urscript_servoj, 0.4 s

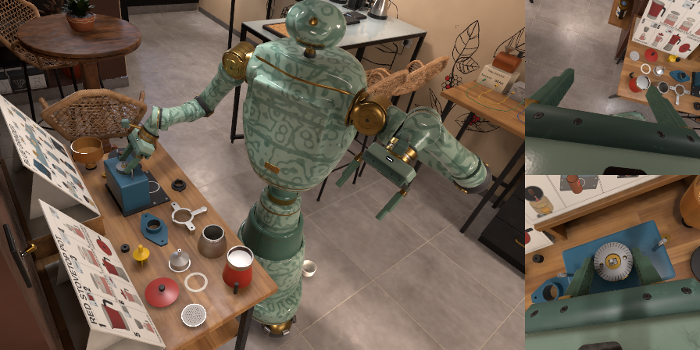R joints -8 33 9 123 41 -95 -115, 409 -437 154, 56 -29 -78, -45 -89 1, 57. L joints 9 79 31 136 123 -103 -119, 378 342 463, 62 -22 -75, -29 -96 4, 110. Torso joints 418. Base. Camera 1052 425 1005, -69 -35 -63, -54 83 14
servoj([-0.1477, 0.5788, 0.1533, 2.1495, 0.7190, -1.6516, -2.0125]) # right
rq_move(122) # right
servoj([0.1612, 1.3796, 0.5342, 2.3727, 2.1490, -1.8032, -2.0841]) # left
rq_move(0) # left
set_torso([0.418])
set_base([0.000, 0.000, 0.0000])

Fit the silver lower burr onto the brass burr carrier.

servoj([-0.1504, 0.5794, 0.1543, 2.1499, 0.7189, -1.6498, -2.0130]) # right
rq_move(88) # right
set_base([0.000, 0.000, -0.0002])
